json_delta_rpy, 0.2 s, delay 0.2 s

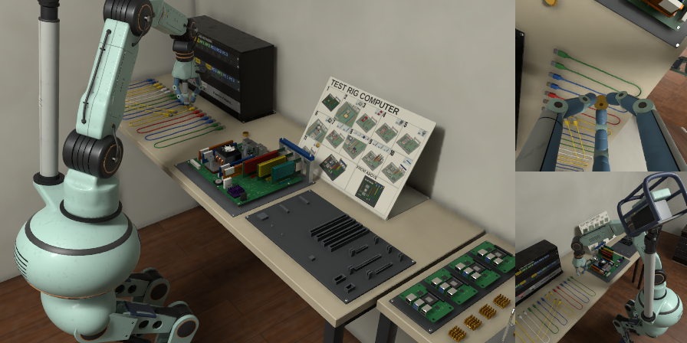R 399 272 139, 0 1 -100, -99 10 0, 17, tips 0 -16 146, 15 8 147, -14 8 146. Base. Camera -409 -1246 891, 50 69 -52, 81 -59 0

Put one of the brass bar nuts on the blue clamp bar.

{"arm": {"position": {"x": 18.7, "y": -43.8, "z": 0.5}, "rotation": {"roll": -0.3, "pitch": -0.1, "yaw": -2.1}, "grip": 0.01, "thumb": {"thumb_x": 0.0, "thumb_y": -1.0, "thumb_z": -0.1}, "middle": {"middle_x": -0.1, "middle_y": -0.1, "middle_z": 0.1}}}
